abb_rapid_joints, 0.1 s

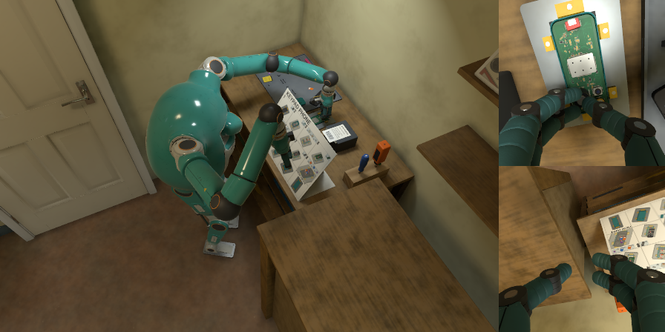R joints 102 79 -41 111 109 -113 -42, 391 -256 1236, 26 2 -97, -23 97 -4, 22, tips 0 -20 145, 12 19 146, -12 19 147. L joints 66 52 -45 71 -109 94 135, 560 319 868, 0 0 -100, -31 95 0, 0, tips 0 9 145, 12 -8 147, -12 -8 147. Torso joints 475. Base. Camera 379 -1019 2275, -9 57 -82, 99 11 -3
T_ROB_R: MoveAbsJ [102.5,79.5,-41.3,110.9,109.3,-113.0,-41.9], vmax, fine, tool0;
T_ROB_R: g_MoveTo 22.0;
T_ROB_R: Set_thumb [0.0,-20.0,145.4];
T_ROB_R: Set_index [11.5,19.3,146.1];
T_ROB_R: Set_middle [-11.5,19.0,146.5];
T_ROB_L: MoveAbsJ [65.6,52.2,-44.5,71.3,-108.9,93.9,134.8], vmax, fine, tool0;
T_ROB_L: g_MoveTo 0.0;
T_ROB_L: Set_thumb [0.0,8.7,145.3];
T_ROB_L: Set_index [11.5,-8.2,146.9];
T_ROB_L: Set_middle [-11.5,-8.4,146.7];
Set_torso [474.8];
Set_base [0.0,0.0,0.0];

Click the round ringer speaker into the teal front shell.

T_ROB_R: g_MoveTo 22.2;
T_ROB_R: Set_thumb [0.0,-19.6,145.5];
T_ROB_R: Set_index [11.5,18.7,146.3];
T_ROB_R: Set_middle [-11.5,19.2,146.6];
T_ROB_L: MoveAbsJ [65.4,52.1,-44.6,71.2,-109.0,93.6,134.8], vmax, fine, tool0;
T_ROB_L: g_MoveTo 0.3;
T_ROB_L: Set_thumb [0.0,5.0,144.3];
T_ROB_L: Set_index [11.5,-4.9,145.9];
T_ROB_L: Set_middle [-11.5,-6.2,145.7];
Set_base [-0.1,0.1,0.0];
